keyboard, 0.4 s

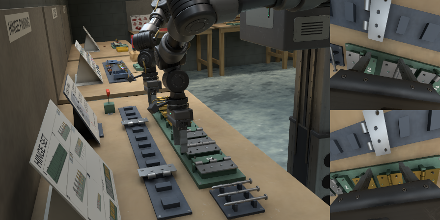R -79 447 1415, 3 99 -12, -22 13 97, 75. L 23 447 1002, 3 99 -12, -23 12 97, 75. Base. Camera 514, -2 31 95, 100 6 0

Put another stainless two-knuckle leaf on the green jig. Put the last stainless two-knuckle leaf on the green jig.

R> a49 f7 s22 i2 L> a45 f5 s57 i2
